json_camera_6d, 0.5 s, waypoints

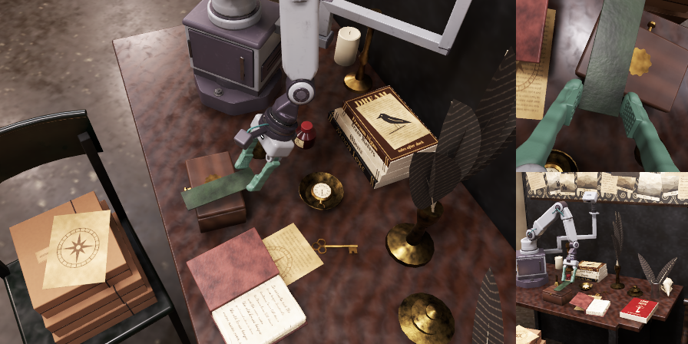R -17 3 887, -41 68 61, -42 -74 53, 43. Camera 836, 0 -59 -81
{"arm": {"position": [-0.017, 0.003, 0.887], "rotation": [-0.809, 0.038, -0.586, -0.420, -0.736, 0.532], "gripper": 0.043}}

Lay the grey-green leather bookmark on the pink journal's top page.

{"arm": {"position": [0.064, 0.156, 0.804], "rotation": [-0.717, 0.158, -0.679, -0.592, -0.651, 0.475], "gripper": 0.034}}
